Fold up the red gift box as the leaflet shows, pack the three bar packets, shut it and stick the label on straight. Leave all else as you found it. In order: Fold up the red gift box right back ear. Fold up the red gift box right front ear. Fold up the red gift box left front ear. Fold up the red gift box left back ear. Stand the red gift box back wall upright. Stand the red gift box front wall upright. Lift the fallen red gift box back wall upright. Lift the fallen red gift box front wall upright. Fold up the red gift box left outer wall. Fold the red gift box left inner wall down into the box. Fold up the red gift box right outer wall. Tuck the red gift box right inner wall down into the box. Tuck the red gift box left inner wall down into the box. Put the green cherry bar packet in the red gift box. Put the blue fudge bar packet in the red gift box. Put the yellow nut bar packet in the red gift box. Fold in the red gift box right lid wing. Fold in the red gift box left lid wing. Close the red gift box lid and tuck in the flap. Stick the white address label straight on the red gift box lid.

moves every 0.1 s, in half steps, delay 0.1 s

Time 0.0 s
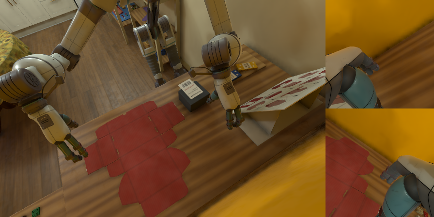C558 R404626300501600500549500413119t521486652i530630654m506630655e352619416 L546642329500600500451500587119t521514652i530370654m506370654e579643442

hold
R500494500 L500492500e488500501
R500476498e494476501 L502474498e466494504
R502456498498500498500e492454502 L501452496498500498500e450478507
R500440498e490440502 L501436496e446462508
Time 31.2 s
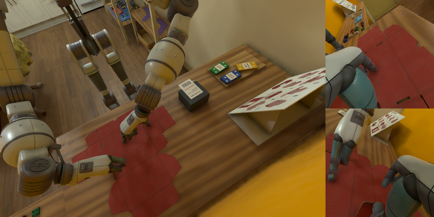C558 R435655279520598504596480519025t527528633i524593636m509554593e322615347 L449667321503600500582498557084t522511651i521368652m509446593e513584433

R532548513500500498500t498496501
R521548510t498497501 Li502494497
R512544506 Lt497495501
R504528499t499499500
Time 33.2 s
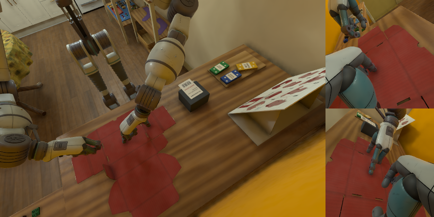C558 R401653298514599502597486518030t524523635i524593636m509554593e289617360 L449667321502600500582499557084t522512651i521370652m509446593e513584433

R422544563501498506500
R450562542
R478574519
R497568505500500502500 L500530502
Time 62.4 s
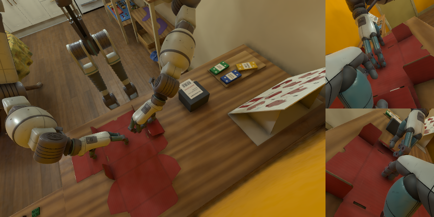C558 R418667304505600495589498545119t517478647i530637649m506638647e304617355 L459663327485598486572520566034t523480636i524406636m509446593e519585452

Rt504505502i500498500m500501501 L539446518t500500499e529464530
Rt504504502i500499500 L549444526t500498499e531460536
Ri500499500m500502501 L558444530e530460542
Rt504506502i500498501m500501501 L563450525t501497499e523466540
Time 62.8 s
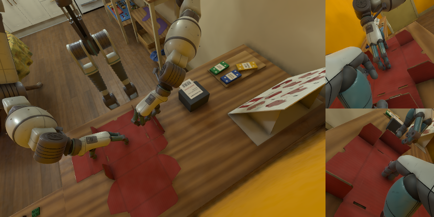C558 R419667304505600495589498545119t517478647i530637649m506638647e304618355 L466651331485598486572521566033t523480636i524406636m509446593e524579457

L561482490504496499500e509482504
L558516446507490496500e493500461
Ri500497501 L546548414509488494500e479514423
Rt504506502 L541560401508486492500
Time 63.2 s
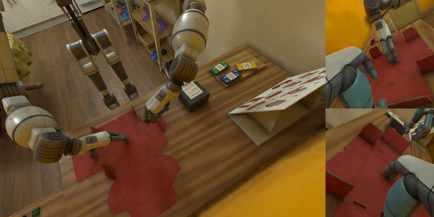C558 R418667304505600495589498545119t517478647i529637649m506638647e304617355 L478648328487598488570518569031t524477635i524406636m509446593e526574459

Rt504507503m500500502 L534568404508486492500
Rt504508503i500495502m500499502 L531578417507488492500
Rt504509503 L519586447503492495500
L510580473e471530470
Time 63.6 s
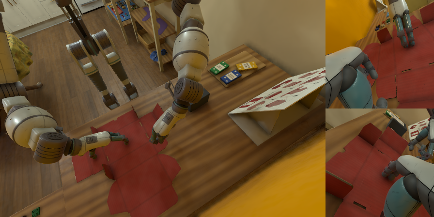C558 R418667304505600495589498545119t517478647i529637649m506638647e304617355 L485661311492599492564511576031t524477635i524406636m509446593e519579442

Rt504508503 L500566492
Ri500496502 L496548493
Ri500497501m500500501 L492528492
Rt504507502 L488520490
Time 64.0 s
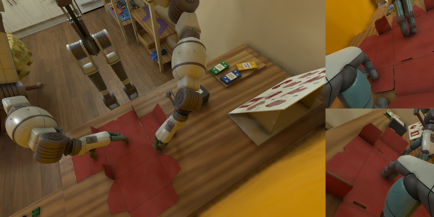C558 R418667304505600495589498545119t517478647i529637649m506638648e304617355 L485670310493599492564511576031t525477634i524406636m509446593e514584437

Rt504506502i500498500m500501501 L481520488
Rt505505502 L478520484
Rt504507503i500497502 L478518484
Rt504510503i500495502m500499502 L480518486
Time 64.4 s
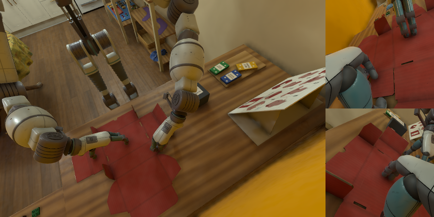C558 R418667304505600494589498545119t517478647i529637648m505638647e304617355 L482671308494600492564510576030t523477633i524406636m509446593e513584435

Rt505511504i501494502 L486518491t501501502
Rt505509503i501496501 L490518494498500502500
Rt505508503 Lt502500502
hold
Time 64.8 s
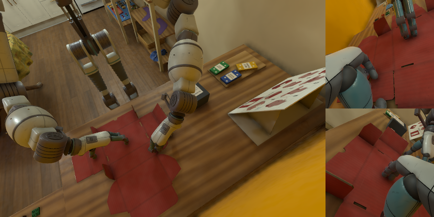C558 R418667304505600495589498545119t516478646i529637649m505638647e304617355 L481671307494600493564509576031t522478634i524406636m509446593e513584434

hold
L494516493t503499502
L494512493
L496508493
L496506493t503498501
L498504492498500502500
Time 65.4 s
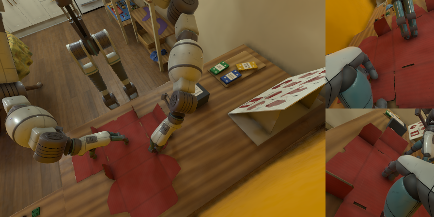C558 R418667304505600495589498545119t516478646i529637649m505638647e304617355 L481670307494600493564509576032t523478636i524406636m509446593e513584434

L499500494t503497500
L496492493497500505500t503497499
L492482492493500508500
L483472489492500508500t502496498
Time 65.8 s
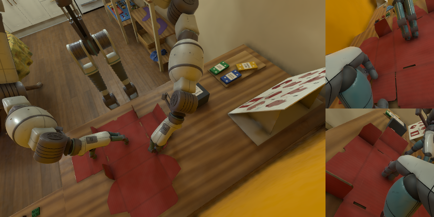C558 R418667304505600495589498545119t517478647i530637649m506638647e304617355 L481669306493599492564511576033t525479637i524406636m509446593e513584434

L476466485492500508500e506498509
L467464479492500508500t501495497e504494501
L457468475493500508500t501494496
L446474469t501494497
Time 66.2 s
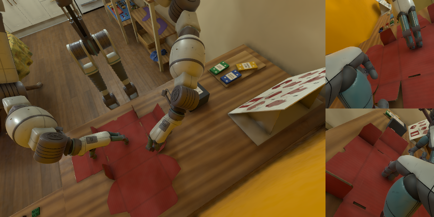C558 R419667304505600495589498545119t518477646i529636649m506637648e304617355 L479661305489598486564518575033t524479636i524406636m509446593e515583437

L439490466499498504500t501495498
L439506464
L445520465t501501502
L450534468t500504504
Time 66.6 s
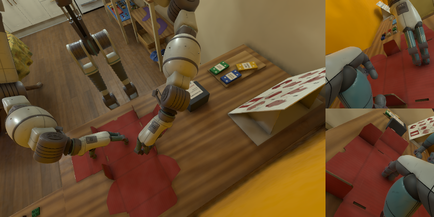C558 R418667304505600495589498545119t518478647i529637649m505637647e304617355 L469654299487598484563520575024t525471630i524406636m509446593e513582432

L455544471t499506505e473518469
L461544474t498504503
L472544476t499504502
L482550485t499503501
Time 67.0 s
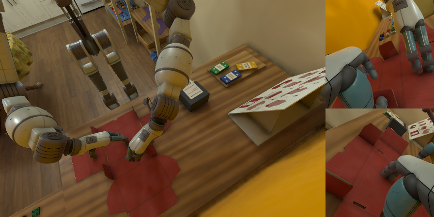C558 R418667304505600495589498545119t518478647i529637649m506638647e304618355 L459661294486598484563521575029t525476635i524406636m509446593e508585426

L490546492t499502501
L497530495
hold
hold
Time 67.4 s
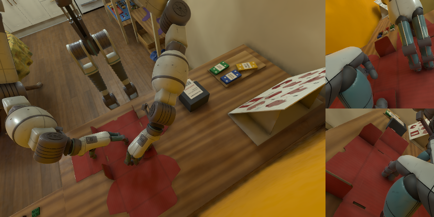C558 R418667304505600495589498545119t518478647i529637649m506637647e304617355 L457667292487598484563521575032t524478635i524406636m509446593e504589424

L502508498
L506480501t500500501
L515450505t501500500
L536426514500504498500e544458523
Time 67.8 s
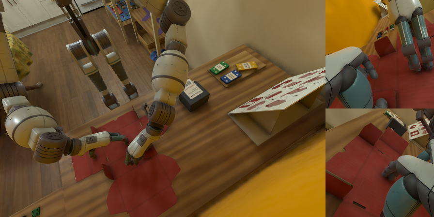C558 R418667304505600495589498545119t518478647i529637649m506637647e304617355 L457666293487598484563520575032t523478636i524406636m509446593e504588424

L551428526501510496500t500499499e547454526
L553436527500522492500e539456520
L546442524501530487500
L541440519500536484500
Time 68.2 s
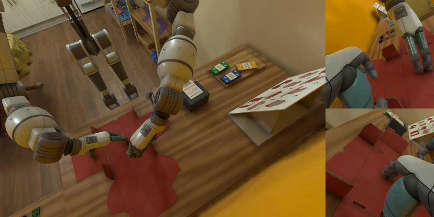C558 R418667304505600495589498545119t518478647i529637649m506637647e304618355 L465651297489598484569519570031t524477635i524406636m509446593e513580429

L539446518500534484500
L527468510502524489500
L513492503
hold
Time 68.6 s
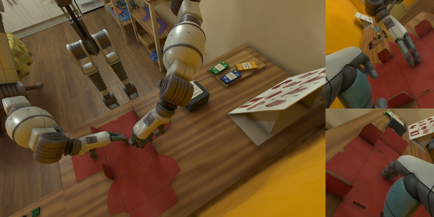C558 R418667304505600495589498545119t518478647i529637649m506637647e304617355 L473640301497599484583511554031t524477635i524406636m509446593e517572429

hold
hold
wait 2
L503510495
L505512493
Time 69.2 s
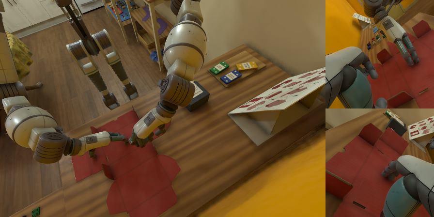C558 R418667304505600495589498545119t518478647i529637649m506637647e304617355 L473640302497599485584511553031t524477635i524406636m509446593e517572428

hold
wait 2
Li500500501
Lt501503504i499496507
Lt501513514i497484515
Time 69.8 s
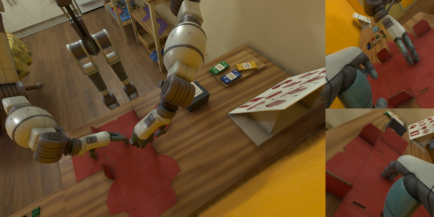C558 R418667304505600495589498545119t518478647i529637649m506637647e304617355 L473640301497599485584511553031t524477635i524406637m509446593e517573428

Lt501525518i498472515
Lt499531512i499472508
Lt499523503i501486502
Lt497511498i500494499
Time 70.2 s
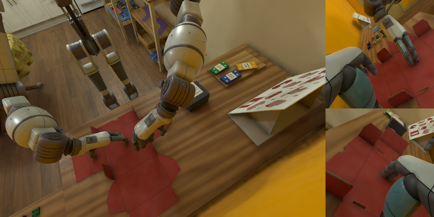C558 R418667304505600495589498545119t518478647i529637649m506637647e304617355 L473640301497599485584511553071t524502653i521377654m509446593e517573428

Lt498504499
hold
Li500497499
hold
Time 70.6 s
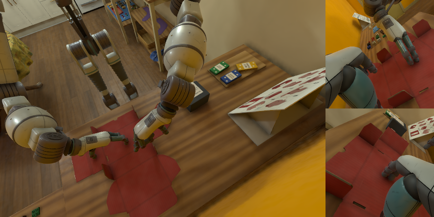C558 R418667304505600495589498545119t518478647i529637649m506637647e304617355 L473640301497599485584511553084t522514652i521374654m509446593e517573428

hold
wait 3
L502508498t500493501i500503501
L503510495t500489501i500507501
L503512495t500487501i500509501
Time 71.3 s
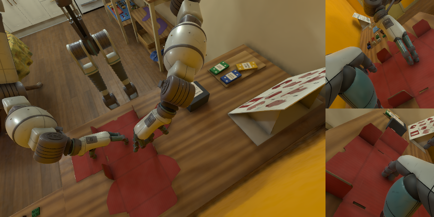C558 R418667304505600495589498545119t518478647i529637649m506637647e304617355 L473641301497599485584511553083t522512652i522373653m509446593e517573428

L503512495t500489500i500510500
L502512498t499489500i500509500
L501512496500498500500t499489500i500510500
L503512495t500489500i500510500
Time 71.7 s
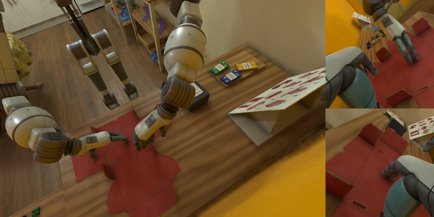C558 R418667304505600495589498545119t518478647i529637649m506637647e304617355 L473642301497599486584511553060t522496653i522386655m509446593e516573428

L503512495t500489500i500511500
L503512495t500490500i500511500
L501512496t500490500i500511500
L502512498t500491500i500511500
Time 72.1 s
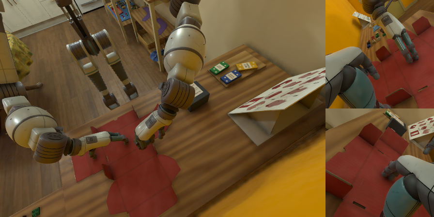C558 R418667304505600495589498545119t518478647i529637649m506637647e304617355 L473644301497599485584511554040t521483653i522399655m509446593e516574428

L502512498t500491500i501510500
L503512495t500492500i500505500
L503512495t500498500i501505500
L503512495t500497500i500503500
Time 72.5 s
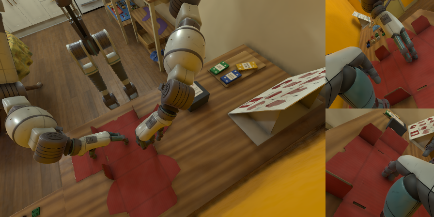C558 R418667304505600495589498545119t518478647i529637649m506637647e304617355 L473645301497599485584511554023t521472653i522411655m509446593e515575428

L502512498t501495499i501507499m500500499
L501512496t500499500i500501500m500500501
L501512496502498500500t500497499i500504499m500500501
L503512495t500501500i500498500
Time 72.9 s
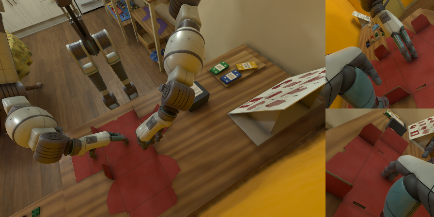C558 R418667304505600495589498545119t518478647i529637649m506637647e304617355 L473646301497599485584511554016t522468653i523416654m509446592e515576428

L503512495
L503512495
L501512496
L502512498e502498502
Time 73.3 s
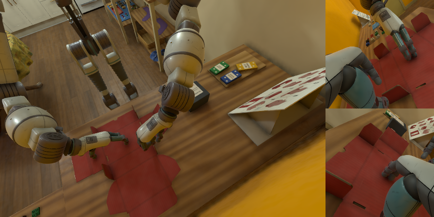C558 R418667304505600495589498545119t518478647i529637649m506637647e304617355 L473648301497599486583510555018t522468653i523415654m509446593e515576428

L502514498
L503524495
L501534496
L501542496
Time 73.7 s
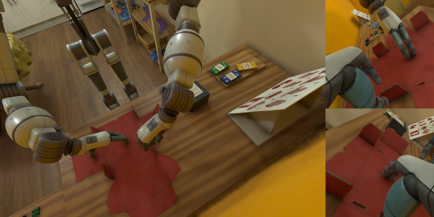C558 R418667304505600495589498545119t518478647i529637649m506637647e304618355 L473650301497599486583510555018t522469653i523415654m509446593e514576427

L503542495
L503542495
L502540498
L502528498
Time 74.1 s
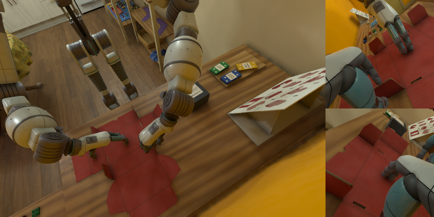C558 R418667304505600495589498545119t518478647i529637649m506637647e304618355 L473658301497599486583510555018t522469653i523415654m509446593e512580427

hold
hold
hold
Lt500500501
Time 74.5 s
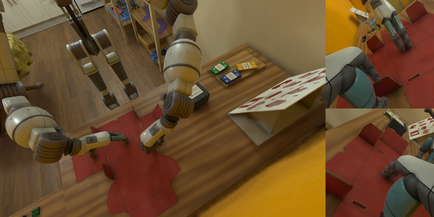C558 R418667304505600495589498545119t518478647i529637649m506637647e304618355 L473660301497599486583510555018t522469653i523415654m509446593e511582427

Lt500496501i500503501
hold
Lt500494500i500504500
Lt499494500i500506500
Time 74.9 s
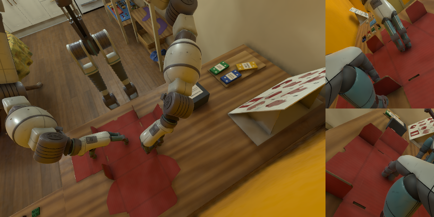C558 R418667304505600495589498545119t518478647i529637649m506637647e304618355 L473660301497599486583510555013t522465654i523417655m509446592e511582427

Lt499494500i500506500
Lt500495500i501505500
Lt500494500i501506500
Lt500494500i501506500
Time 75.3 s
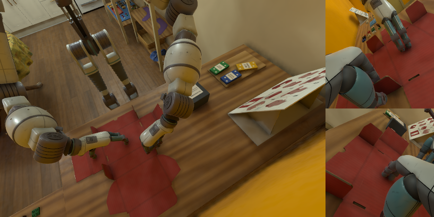C558 R418667304505600495589498545119t518478647i529637649m506637647e304618355 L473660301497599486583510555003t521458654i524424655m509446592e511582427

Lt500494500i500506500
Lt500494500i500506500
Lt500495500i501506500
L500506498t500498499i500503499
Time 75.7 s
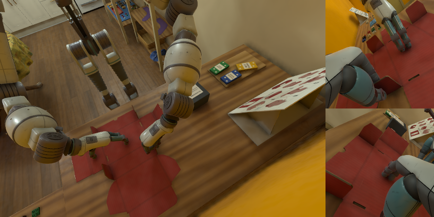C558 R418667304505600495589498545119t518478647i529637649m506637647e304618355 L473660301497599486583510555000t521452654i524430656m509446592e511582427

L497498505t501492496i502509496m500500498
L491490514t502485494i503515494m500500496e516488517
L489484523t503481493i503518493e522484526
L484482528m500500496
